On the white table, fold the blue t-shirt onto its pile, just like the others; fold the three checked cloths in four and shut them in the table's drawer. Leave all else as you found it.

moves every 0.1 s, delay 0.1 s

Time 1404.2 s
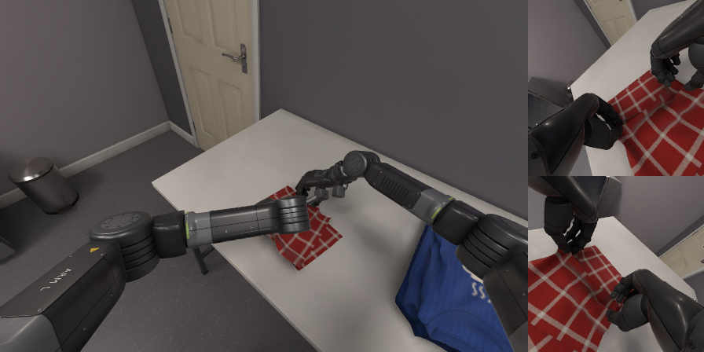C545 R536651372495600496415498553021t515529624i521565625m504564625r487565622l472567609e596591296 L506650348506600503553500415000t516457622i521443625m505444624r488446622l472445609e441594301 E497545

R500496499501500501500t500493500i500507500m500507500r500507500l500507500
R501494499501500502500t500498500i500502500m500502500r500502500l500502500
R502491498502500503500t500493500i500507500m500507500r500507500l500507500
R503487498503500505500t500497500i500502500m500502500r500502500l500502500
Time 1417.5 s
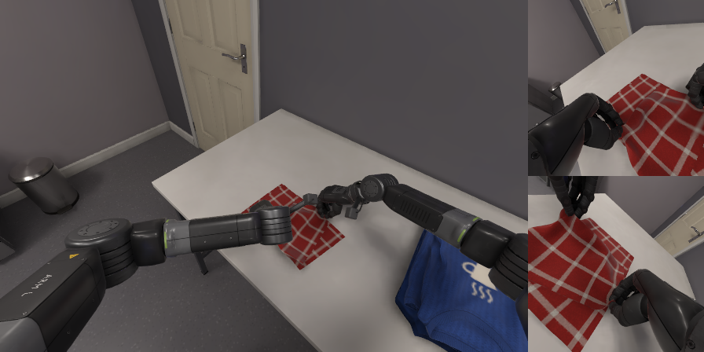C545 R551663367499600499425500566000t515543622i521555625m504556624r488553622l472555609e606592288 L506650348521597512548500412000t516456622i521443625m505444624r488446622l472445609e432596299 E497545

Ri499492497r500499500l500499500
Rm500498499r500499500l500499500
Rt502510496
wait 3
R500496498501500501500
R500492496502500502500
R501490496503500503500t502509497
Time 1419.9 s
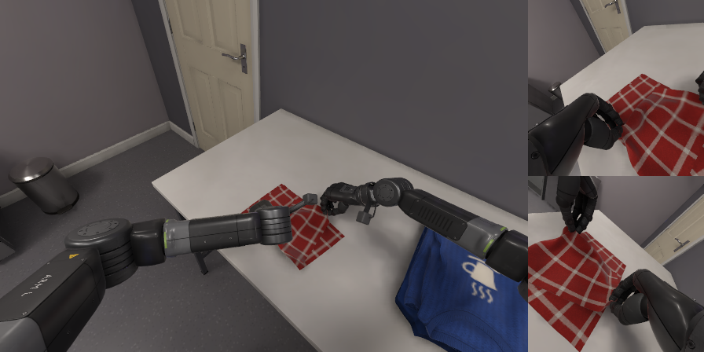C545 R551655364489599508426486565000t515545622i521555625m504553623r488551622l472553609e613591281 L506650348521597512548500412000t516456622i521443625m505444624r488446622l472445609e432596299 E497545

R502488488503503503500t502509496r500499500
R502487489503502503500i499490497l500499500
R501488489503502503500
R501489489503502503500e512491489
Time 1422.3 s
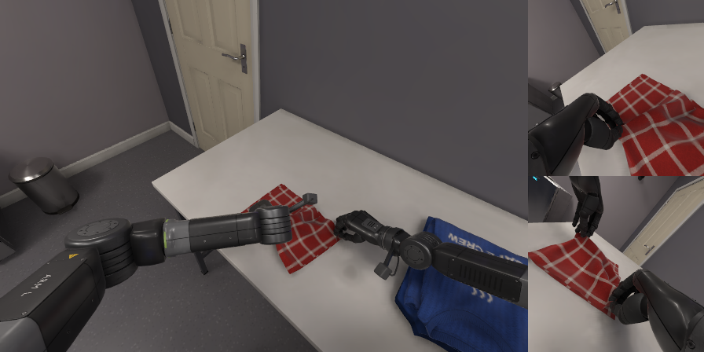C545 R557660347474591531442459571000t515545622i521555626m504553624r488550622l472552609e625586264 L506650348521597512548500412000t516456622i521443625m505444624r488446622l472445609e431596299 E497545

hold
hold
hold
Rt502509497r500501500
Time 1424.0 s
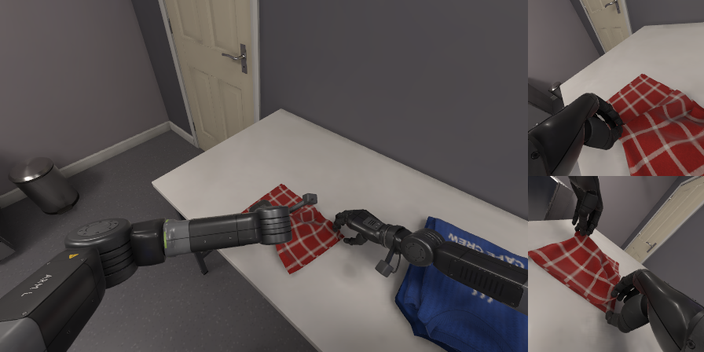C545 R559658347476593527442464573028t515525624i521569626m504569625r488569622l473571609e625589259 L506650348521597512548500412000t516456622i521443625m505444624r488446622l472445609e431596299 E497545

R506489500495500497500t500495500i500505500m500505500r500505500l500505500
R506489500495500497500
hold
hold
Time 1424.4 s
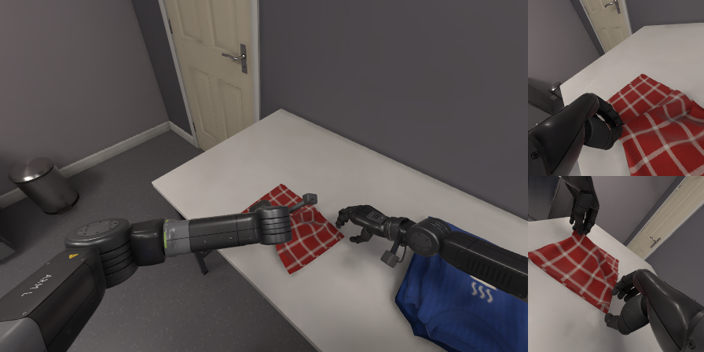C545 R562655347480596520441471575038t515521624i521573626m504573625r488574622l472576609e626586260 L506650348521597512548500412000t516456622i521443625m505444624r488446622l472445609e431596299 E497545

hold
hold
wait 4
R491496508497499498500t501497500i500503500m500503500r500503500l500503500
R484492516494498497500t501498500i500502500m500502500r500502500l500502500
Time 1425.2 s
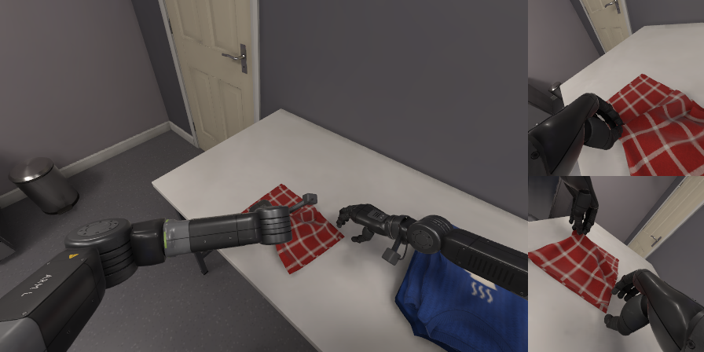C545 R562655347480596519440473575040t515520624i521574626m504574625r488575622l472577609e627586260 L506650348521597512548500412000t516456622i521443625m505444624r488446622l472445609e431596299 E497545

R480489521492497496500t500495500i500505500m500505500r500505500l500505500
R481490521491498496500t500498500i500501500m500502500r500501500l500502500
R480492520492498496500t500494500i500505500m500505500r500505500l500505500
R480493519493499496500t500498500i500502500m500501500r500502500l500501500
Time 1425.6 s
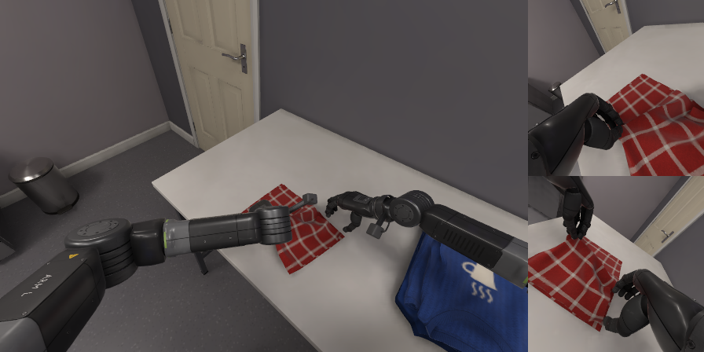C545 R555652355485599507437485576048t515516624i521578626m504579625r488579622l472581609e621590269 L506650348521597512548500412000t516456622i521443625m505444624r488446622l472445609e432596299 E497545

R480496518494500497500t500496500i500504500m500503500r500504500l500503500
R479498518496502497500i500502500r500502500
R479500517497503497500i500502500m500502500l500502500
R478501517497503497500t500498500m500502500r500501500l500501500
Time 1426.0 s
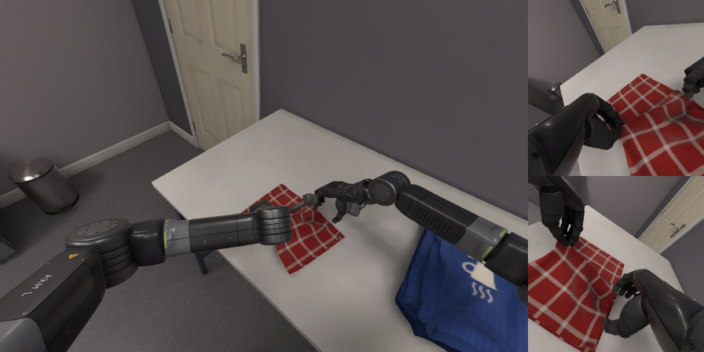C545 R547651362489599500437493577055t515512624i521582626m504582625r488583622l472585609e612592280 L506650348521597512548500412000t516456622i521443625m505444624r488446622l472445609e432596299 E497545

R478502517496503497500i500501500
R480502516497503497500
R487500510
R494499503500501499500
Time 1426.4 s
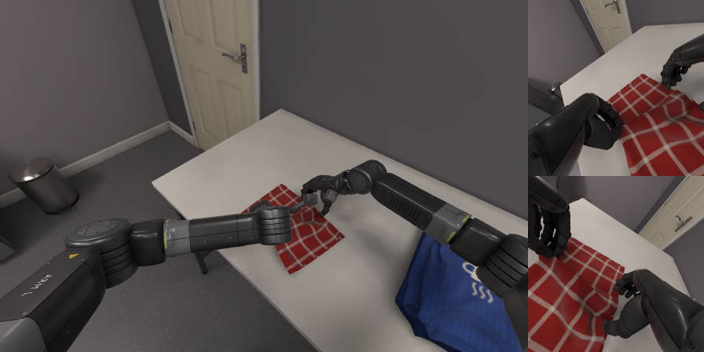C545 R539652369493600495440500580058t515510625i521583626m504583625r488583622l472586609e603594289 L506650348521597512548500412000t516456622i521443625m505444624r488446622l472445609e432596299 E497545

hold
hold
hold
R498505500t500503500i500499500m500499500r500499500l500499500
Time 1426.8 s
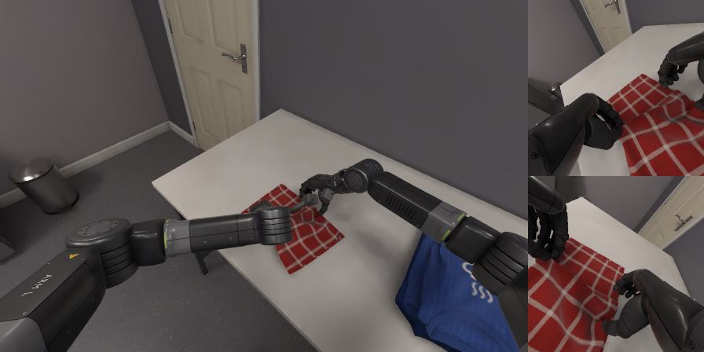C545 R539652369493600495440500580058t515510625i521583626m504583625r488583622l472586609e602595290 L506649348521597512548500412000t516456622i521443625m505444624r488446622l472445609e432596299 E497545

R497510500t500507500i500497500m500498500r500498500l500498500
R497513499t500502500i500499500m501500500
R498513500t500506500i500496500m500498500r500498500l500498500
R498512500t500499500i500499500m500498500
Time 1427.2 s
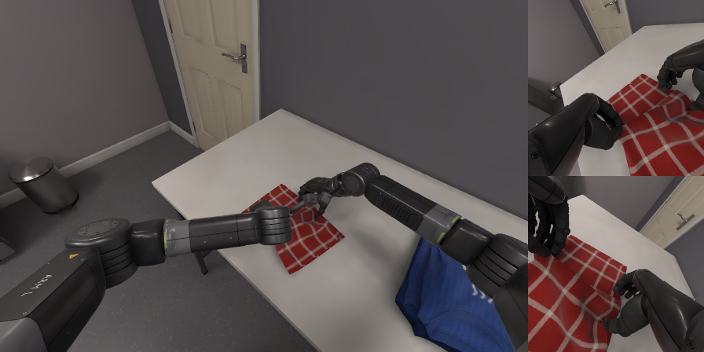C545 R538656370493600495440500580053t515514625i521581626m504582625r488582622l472584609e600596290 L506650348521597512548500412000t516456622i521443625m505444624r488446622l472445609e432596299 E497545

R497511499t500503500i500498500m500499500
R497509499t500498500i500500499m500499500
R498508499m500499500
R500507500i500501500
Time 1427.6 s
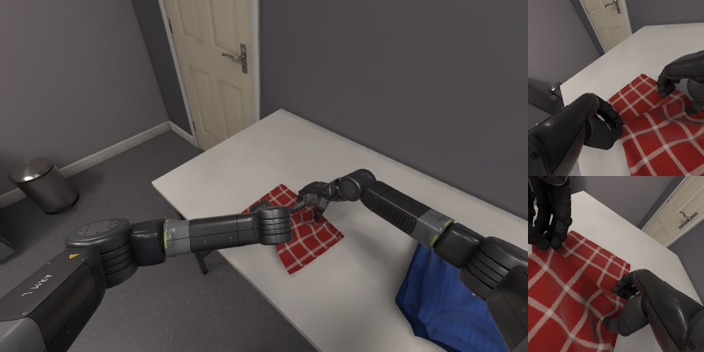C545 R537661370493600495440500580049t515515625i521579625m504581625r488581622l472582609e598598290 L506650348521597512548500412000t516456622i521443625m505444624r488446622l472445609e432596299 E497545

R500506499
hold
hold
hold
Rt500499500
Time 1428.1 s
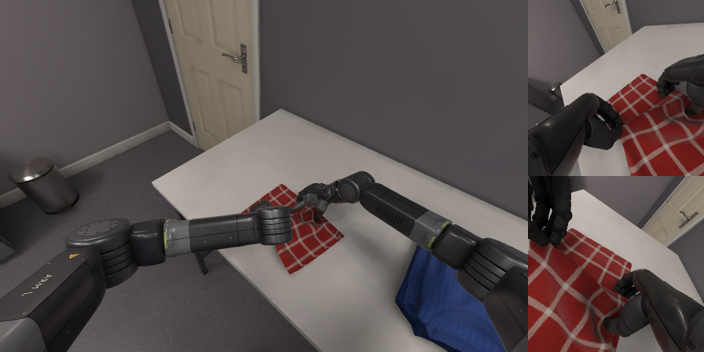C545 R537663370493600495440499580051t515514625i521580625m504580625r488581622l472582609e597599290 L506650348521597512548500412000t516456622i521443625m505444624r488446622l472445609e432596299 E497545

Rt500503500i500498500r500495500l500496500
Rt501511499i500494500m500498500r500494500l500494500
Rt501519497i500491499m500496500
Rt501519496i500490498m500494499r500496500l500496500
Ri500492499m500493500r500495500l500495500
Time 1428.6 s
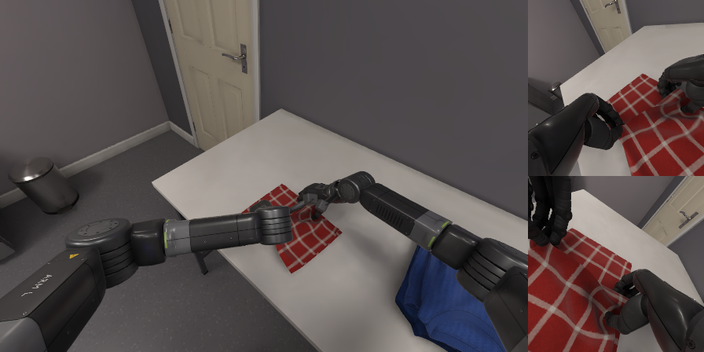C545 R537663370493600496440499580032t516528623i521573625m504577624r488575622l472577609e597599290 L506650348521597512548500412000t516456622i521443625m505444624r488446622l472445609e432596299 E497545

Rt500502500i500497500r500494500l500495500
Rt500498501r500497500
Rt499493503i500503501m500500501r500501500l500501500
Rt499490502i500503501m500500501
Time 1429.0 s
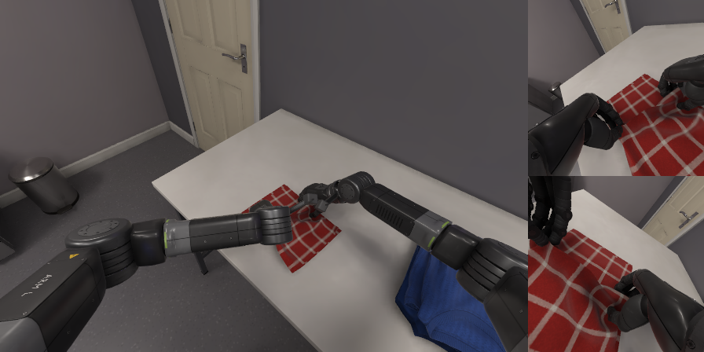C545 R537663370493600496440499580022t516533622i521568624m504571624r488570622l472572609e597599290 L506650348521597512548500412000t516456622i521443625m505444624r488446622l472445609e432596299 E497545

Rt499490502i500503501
Rt500497501m500501501r500498500l501498500
Rt500505500i500498500r500495500l501495500
Rt501512498i500494499m500499500
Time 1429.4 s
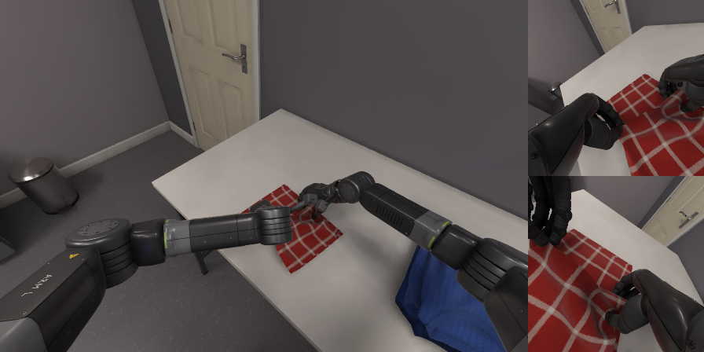C545 R537663370493600496440499580031t515525624i521571625m504572625r488570622l472572609e597599290 L506650348521597512548500412000t516456622i521443625m505444624r488446622l472445609e432596299 E497545

Rt501517496i500491498m500497500
Rt501516495i499491498m500495499r500498500l500498500
Rr500498500
R499501498t500507498i500496499m500496500r500497500l500497500
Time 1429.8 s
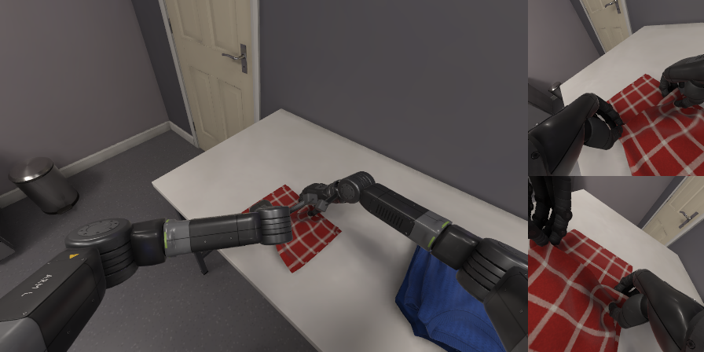C545 R538663370493600496440499580007t516542620i521561624m504568624r488566622l473568609e597599290 L506650348521597512548500412000t516456622i521443625m505444624r488446622l472445609e432596299 E497545

Ri500496499m500496500
Rt500505499r500498500l500498500
Rt501506498i500495499m500496499r500498500l500498500
Rr500498500l500498500
Rt500507498i500494499m500496500l500498500
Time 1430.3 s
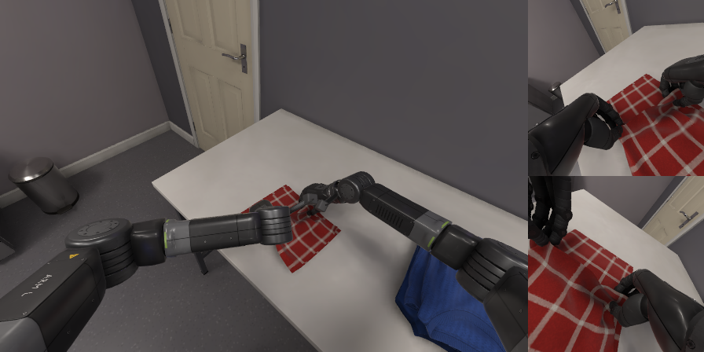C545 R537663370493600495440499580004t516544620i521561624m504565624r488562622l473564609e597599290 L506650348521597512548500412000t516456622i521443625m505444624r488446622l472445609e432596299 E497545

Rm500497500r500498500
Ri500493498m500497500l500498500
Rt500508497i500492498r500498500l500498500
Rm500497500r500498500l500498500
Rt500509497
Ri499492497r500498500l500499500
Rt501510496i499491497m500497499l500499500
Rr500498500l500498500
